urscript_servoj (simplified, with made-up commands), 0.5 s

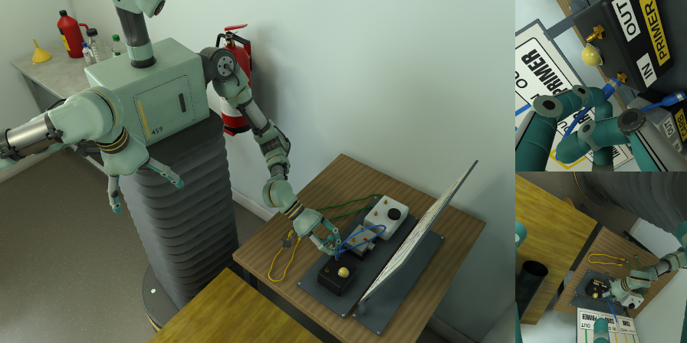R joints 124 51 -92 118 -84 112 112, 338 -187 1277, -15 22 -96, -20 95 25, 142, tips 0 -82 147, 71 41 147, -71 41 147. L joints 16 23 -37 106 1 -81 82, 580 217 902, 85 20 -48, -47 -11 -88, 13, tips 0 -29 102, 7 -1 144, -7 -1 144. Torso joints 470. Base. Camera 1003 -361 1890, -58 43 -69, 63 78 -4
right: servoj([2.1664, 0.8893, -1.6066, 2.0533, -1.4576, 1.9617, 1.9461])
right: rq_move(0)
right: set_thumb([0.000, -0.082, 0.147])
right: set_index([0.071, 0.041, 0.147])
right: set_middle([-0.071, 0.041, 0.147])
left: servoj([0.2847, 0.3989, -0.6439, 1.8579, 0.0254, -1.4113, 1.4250])
left: rq_move(232)
left: set_thumb([0.000, -0.029, 0.102])
left: set_index([0.007, -0.001, 0.144])
left: set_middle([-0.007, -0.001, 0.144])
set_torso([0.470])
set_base([0.000, 0.000, 0.0000])

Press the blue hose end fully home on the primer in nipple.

right: servoj([2.1657, 0.8870, -1.6077, 2.0501, -1.4584, 1.9620, 1.9446])
left: servoj([0.2943, 0.3754, -0.6702, 1.8098, -0.0038, -1.4372, 1.3993])
left: rq_move(225)
left: set_index([-0.009, 0.004, 0.135])
left: set_middle([0.009, 0.005, 0.133])
set_base([0.000, 0.000, 0.0004])
